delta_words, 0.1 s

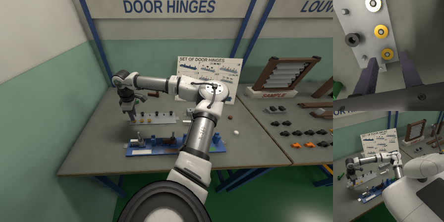R -187 454 434, 0 100 1, 4 1 -100, 35. Base. Camera 519, 0 69 72, 100 0 0

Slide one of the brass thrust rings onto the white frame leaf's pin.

R left 1 down 3 B500500500
